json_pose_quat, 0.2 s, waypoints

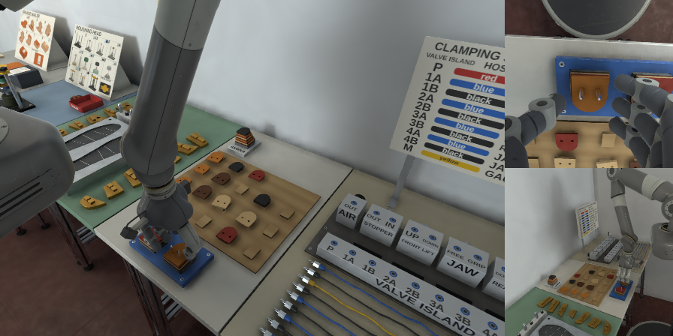R 299 -88 879, 6 0 -100, 19 98 1, 57, tips 0 -40 176, 30 38 178, 0 39 178, -30 39 178. Base. Camera -42 -445 1451, 72 35 -60, 44 -90 1
{"arm": {"position": [0.299, -0.088, 0.879], "rotation": [0.032, 0.094, 0.995, 0.004], "gripper": 0.057, "thumb": [0.000, -0.040, 0.176], "index": [0.030, 0.038, 0.178], "middle": [0.000, 0.039, 0.178], "ring": [-0.030, 0.039, 0.178]}, "base": [0.000, 0.000, 0.000]}

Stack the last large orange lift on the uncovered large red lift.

{"arm": {"position": [0.337, -0.079, 0.899], "rotation": [0.027, 0.084, 0.996, 0.005], "middle": [0.000, 0.040, 0.178], "ring": [-0.030, 0.038, 0.178]}}
